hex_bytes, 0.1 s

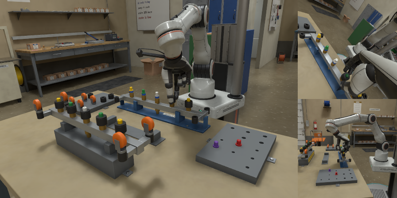R 86 293 842, 2 100 -1, 26 0 96, 35, tips 22 38 176, 34 94 178, 8 94 178, -14 58 84, -31 58 76. Base. Camera 402, -2 33 94, 100 5 0

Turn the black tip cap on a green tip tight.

8008008007FE7FA55FBDE80080080080080080080D80580080180581C8057FB81F800800800
